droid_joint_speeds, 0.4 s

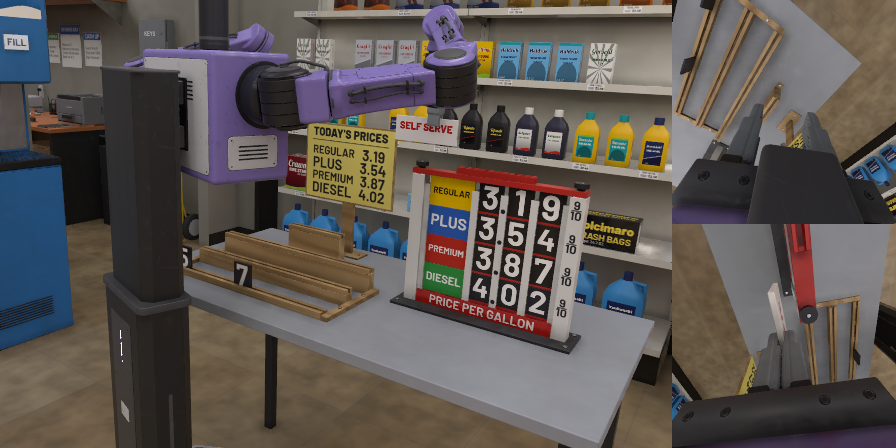R joints 100 43 101 92 -30 -137 -4, 518 -193 439, 0 1 -100, -96 -29 -1, 6. L joints 109 89 93 132 -24 -135 -134, 348 330 401, 0 0 -100, 76 65 0, 47. Torso joints 820. Base. Camera -535 -1157 558, 60 75 -26, 79 -61 4

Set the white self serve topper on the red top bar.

[0.17, 0.35, -0.10, -0.24, 0.14, -0.24, -0.41, 0.94, 0.00, 0.00, 0.00, 0.00, 0.00, 0.00, 0.00, 0.50, 0.000, 0.000, 0.000, 0.000]
